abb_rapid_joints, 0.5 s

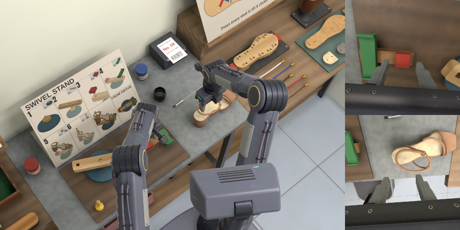R joints 24 27 0 97 -24 50 -10, 439 -406 980, 0 0 -100, 0 -100 0, 52. L joints -38 79 -3 58 -16 56 48, 499 -162 872, 0 0 -100, 0 100 0, 54. Torso joints 589. Base. Camera -161 325 2590, 35 -32 -88, -62 -78 4
T_ROB_R: MoveAbsJ [23.7,26.7,-0.4,96.8,-23.8,50.4,-9.8], vmax, fine, tool0;
T_ROB_R: g_MoveTo 51.8;
T_ROB_L: MoveAbsJ [-38.1,79.0,-2.9,58.2,-15.6,56.0,47.6], vmax, fine, tool0;
T_ROB_L: g_MoveTo 53.7;
Set_torso [588.6];
Set_base [0.0,0.0,0.0];

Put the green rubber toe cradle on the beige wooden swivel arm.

T_ROB_R: MoveAbsJ [23.7,26.7,-0.5,96.8,-23.8,50.4,-9.8], vmax, fine, tool0;
T_ROB_L: MoveAbsJ [-37.4,82.2,-3.4,57.2,-15.6,53.7,47.5], vmax, fine, tool0;
T_ROB_L: g_MoveTo 13.7;
Set_base [0.1,-0.1,0.0];
